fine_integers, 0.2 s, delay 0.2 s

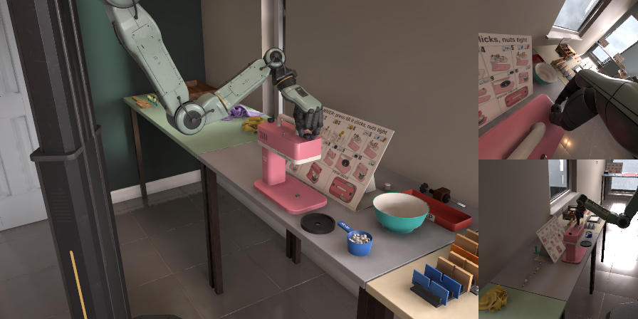R 598 171 1070, 1 0 -100, 75 -66 1, 10, tips 20 36 148, 21 77 149, 8 54 76, -13 52 67. Base. Camera 405 -1178 1549, -2 92 -39, 100 1 -3
59812,17066,107002,28529,13001,45,987,1985,3644,14824,2068,7668,14939,800,5414,7556,-1338,5211,6743,0,0,0

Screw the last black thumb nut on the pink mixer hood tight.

59778,16986,107066,23187,21147,-94,1268,2065,3415,14853,2056,7838,14967,798,5453,7515,-1338,5220,6746,5,0,-1
